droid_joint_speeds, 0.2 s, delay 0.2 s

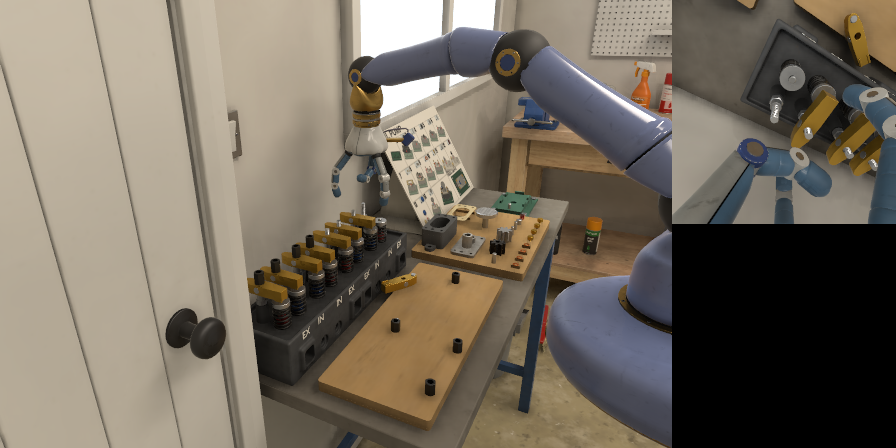R joints 14 53 4 51 -3 76 -102, 662 -132 198, 1 0 -100, -1 100 0, 89, tips 0 28 102, 56 32 147, -56 33 147. Torso joints 579. Base. Camera 141 823 594, 49 -77 -40, -85 -52 -3

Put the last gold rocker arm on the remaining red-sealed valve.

[0.00, -0.22, 0.02, 0.40, -0.03, -0.31, -0.09, 0.37, 0.000, 0.000, 0.005, 0.000, 0.000, 0.000, 0.000, 0.000, 0.000, 0.000, 0.000, 0.000, 0.00]
